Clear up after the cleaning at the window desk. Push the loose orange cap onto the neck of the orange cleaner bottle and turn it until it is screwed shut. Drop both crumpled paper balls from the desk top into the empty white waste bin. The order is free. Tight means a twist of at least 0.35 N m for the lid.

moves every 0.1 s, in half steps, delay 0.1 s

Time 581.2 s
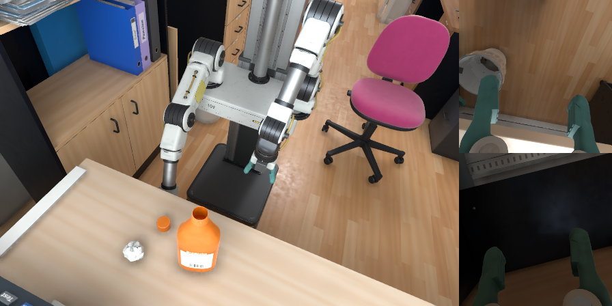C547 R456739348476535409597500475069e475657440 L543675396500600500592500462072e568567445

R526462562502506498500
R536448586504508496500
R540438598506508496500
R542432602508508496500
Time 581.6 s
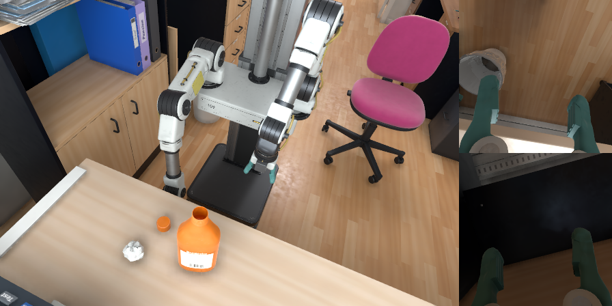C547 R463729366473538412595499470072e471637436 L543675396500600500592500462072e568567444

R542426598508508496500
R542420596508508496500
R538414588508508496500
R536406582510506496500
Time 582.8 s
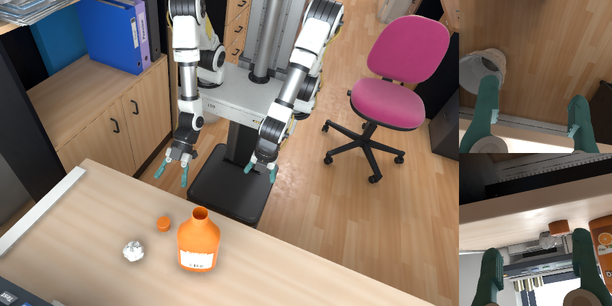C547 R471674380478564426597504474072e480576462 L543675396500600500592500462072e568567444

R464462386518470506500
R462480382516468508500
R460496382516466510500
R460508386516466512500
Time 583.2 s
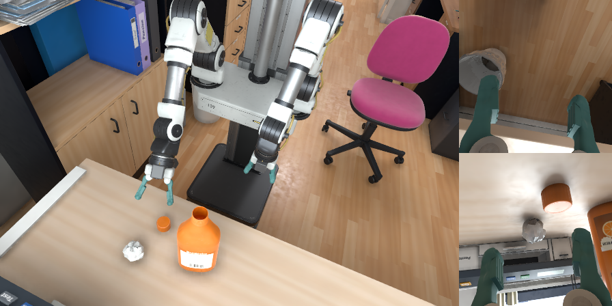C547 R463669353491573432599512500072e480584453 L543675396500600500592500462072e568567444

R464514400514470512500
R474516422510476510500
R484512450504484506500
R492506478
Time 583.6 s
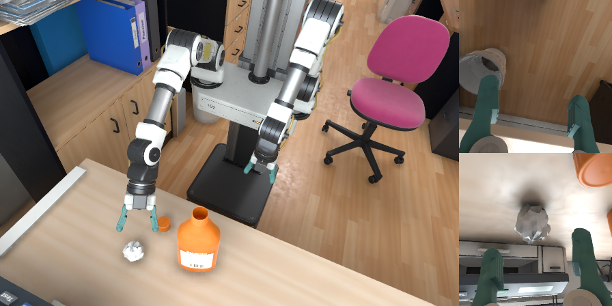C547 R458672339497577436597517516072e479599442 L543675395500600500592500462072e568567445

hold
hold
hold
hold
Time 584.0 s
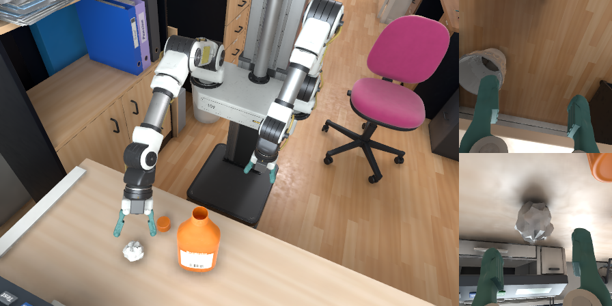C547 R458672338497576436597517516072e478600441 L543675396500600500592500462072e568567445

hold
hold
R498498500
hold
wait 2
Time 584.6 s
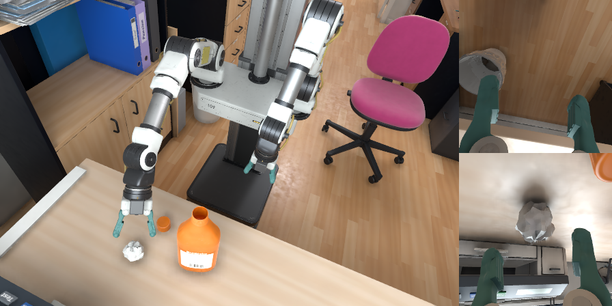C547 R457672338497576436597517516072e478601441 L543675396500600500592500462072e568567445

R502512490
R500526478
R500538468
R500538464
R502536468500500500500
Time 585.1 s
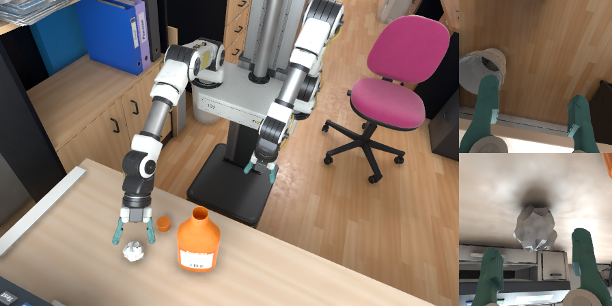C547 R457678333497577436597517516072e478611437 L543675395500600500592500462072e568567445

R500530474
R500516484
hold
R502498502
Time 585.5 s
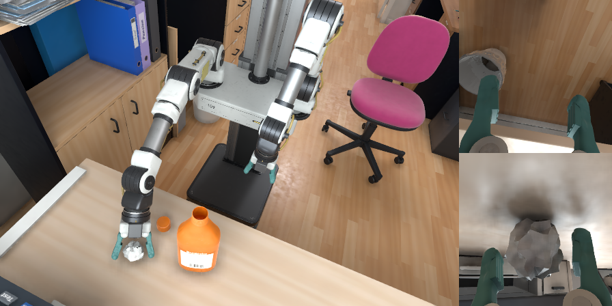C547 R457683328497577436597517516072e478621434 L543675396500600500592500462072e568567445

hold
hold
R500498502500500500460
R500498502500500500460
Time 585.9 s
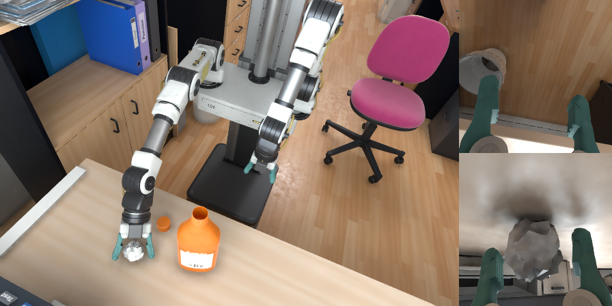C547 R457683328497577436597517516072e479620434 L543675396500600500592500462072e568567445

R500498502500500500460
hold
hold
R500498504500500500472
